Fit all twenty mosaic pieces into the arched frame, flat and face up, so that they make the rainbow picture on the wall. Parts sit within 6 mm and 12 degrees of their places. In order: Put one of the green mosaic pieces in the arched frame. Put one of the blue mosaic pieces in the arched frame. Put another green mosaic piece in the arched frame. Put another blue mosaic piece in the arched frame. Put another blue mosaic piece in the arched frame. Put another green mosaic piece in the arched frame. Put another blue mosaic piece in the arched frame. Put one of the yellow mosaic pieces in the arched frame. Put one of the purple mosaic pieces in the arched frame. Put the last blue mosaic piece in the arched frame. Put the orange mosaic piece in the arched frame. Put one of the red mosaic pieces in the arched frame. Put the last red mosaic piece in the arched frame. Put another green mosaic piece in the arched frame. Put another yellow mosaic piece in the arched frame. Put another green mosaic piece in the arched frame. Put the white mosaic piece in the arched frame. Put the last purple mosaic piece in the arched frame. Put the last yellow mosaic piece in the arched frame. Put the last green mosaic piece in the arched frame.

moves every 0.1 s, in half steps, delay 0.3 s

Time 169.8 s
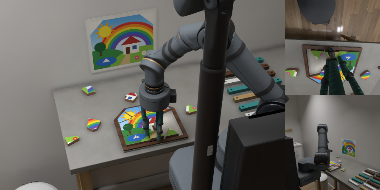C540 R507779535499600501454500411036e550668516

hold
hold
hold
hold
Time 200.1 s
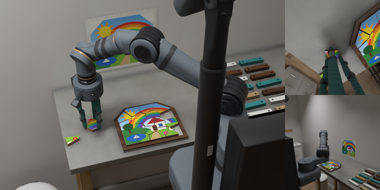C540 R450782552500600500594500534046e502686532

R508460501500504500500
R520456501500508500500
R545466506500518500500
R576482511500530500500
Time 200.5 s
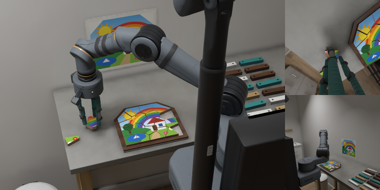C540 R450779552499600501594500534045e503685532

R603492514500542500500
R622498515497550500500
R632500515497554500500e602466504
R634500516499554498500e602468498
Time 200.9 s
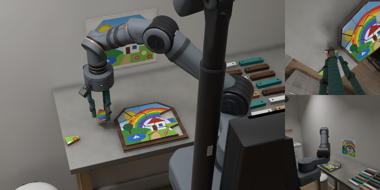C540 R463772554499600501598501517045e512677531

R634500516499554498500e598472497
R631504516499554498500
R619510515499548498500
R601514513499542498500
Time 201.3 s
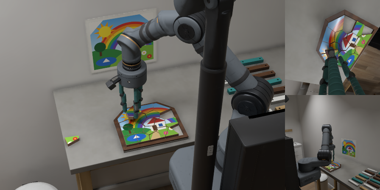C540 R491772558498600501597502477045e534669532

R569514509499530498500
R542510506499518498500
R518506503
R506502500
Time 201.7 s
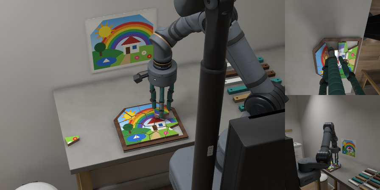C540 R515774561498600501584502445045e552665531

hold
hold
R498500501
R500502503500498500500
R500504503500494500500
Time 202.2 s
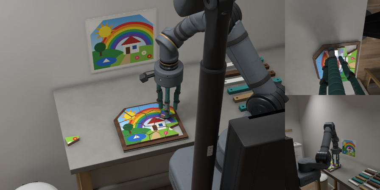C540 R519775561499600500581501441045e555664531

R501506502
R500508500
R500510500
R500510500502500499509
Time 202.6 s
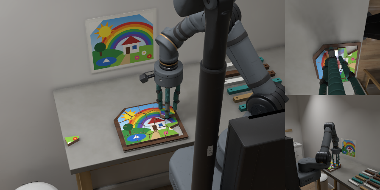C540 R519776562499600501582501443045e555665531

R500510500
R500508500500500500500
hold
hold
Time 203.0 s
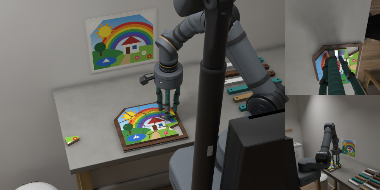C540 R519778562500600501582501443046e554666532

R500500500
hold
R500500500500500500510
R500500500500500500506
hold
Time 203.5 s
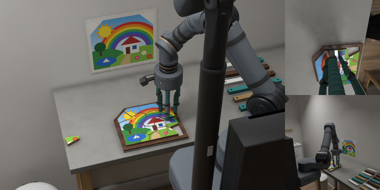C540 R519779562499600501582501443046e554666532

hold
R500498500
R500488500
R497474500500498500484
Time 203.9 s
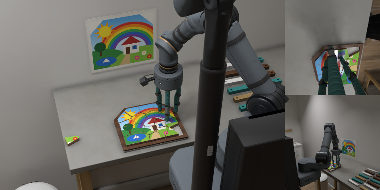C540 R519779562499600501582501443052e554666532

R488464495500496500500
R474460491500492500500
R449472484500482500500
R422486475499472498500
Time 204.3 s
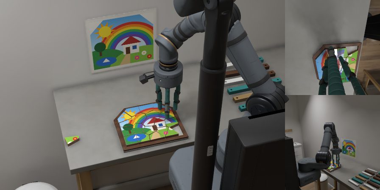C540 R519775562499600501583501444046e555665531

R400496468499466498500
R389500464500464500500
R386500464500462500500
R385500462501460502500
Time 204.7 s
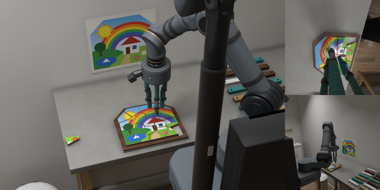C540 R506770557500600500591501458036e550663530

R385502462501460502500e420530487
R385500462501460502500e417538487
R385500462500462500500e412538487
R385502462501462502500
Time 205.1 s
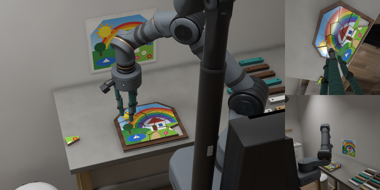C540 R481770549500600500599500486036e532668528

R382506462500460503500
R386512464500462503500
R397522467501466502500
R411530471501470502500
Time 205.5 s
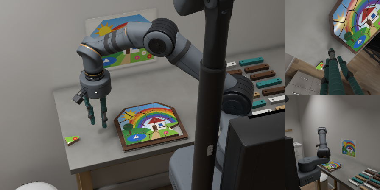C540 R459770542500600500599500511036e512676525

R438528480500478503500
R462522490500486503500
R485512498
R494504500
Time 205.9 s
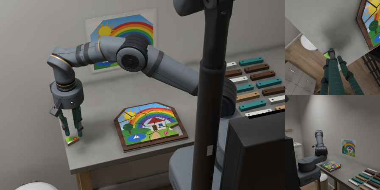C540 R435775533501600500592499539036e492686521

hold
hold
hold
R500508500
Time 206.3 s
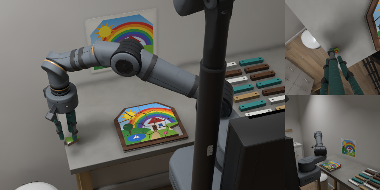C540 R431777532500600500590500543036e488689520

R499516498
R499520498
R499516498
R500510500
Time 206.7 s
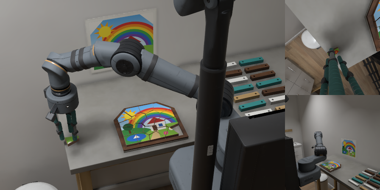C540 R431778533499600500590501543036e488689520

R502506499500500500464
hold
hold
hold
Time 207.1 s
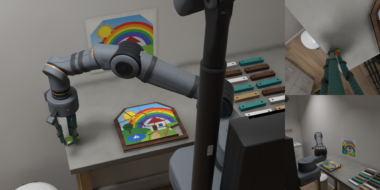C540 R431781533499600500590500543036e487691520

hold
hold
hold
hold
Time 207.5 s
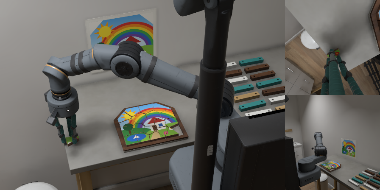C540 R431782532499600500590500543029e487691520

R500498500
R500486500
R501472502
R507460502500504500500
